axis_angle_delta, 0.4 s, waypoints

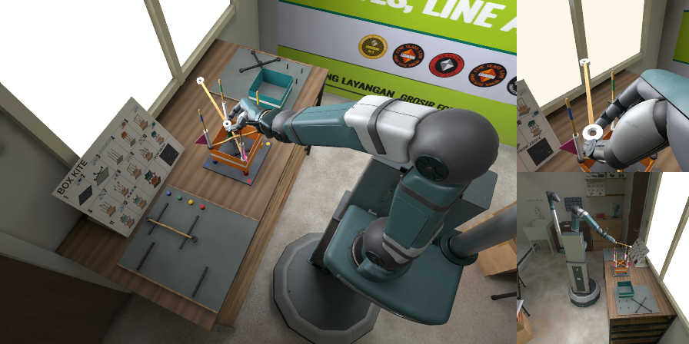R -47 -507 382, 35 -61 -71, -85 -53 3, 5, tips 15 31 124, 15 62 126, 5 40 64. Base. Camera 357 -137 1076, -39 -27 -88, -52 85 -3

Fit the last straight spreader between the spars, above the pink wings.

position: 0.0 0.0 0.0; rotation: -0.02 0.58 -0.82 0.1; gripper: 0.0; thumb: 0.2 2.0 -0.7; index: 0.3 -2.0 -0.7; middle: 0.0 0.0 0.0
base: 1.6 -0.1 -7.1
